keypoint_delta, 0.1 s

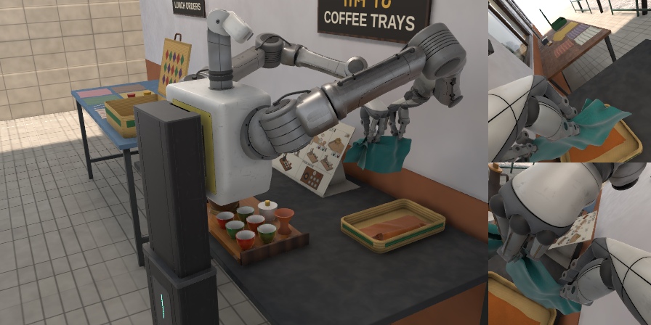R 488 504 1523, 1 100 0, -45 0 89, 0, tips 17 39 135, 27 53 135, 8 55 136, -11 47 60. L 391 501 1480, 0 100 0, -45 0 89, 0, tips 17 -39 136, 27 -54 136, 8 -54 137, -11 -47 60. Base. Camera 828, -1 36 93, 100 4 0

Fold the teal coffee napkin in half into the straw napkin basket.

R500500500t502520493i496490496m498490495r500500500 L500500500492500516508500484t498512498i500479501m500480499r500502508 B500500500
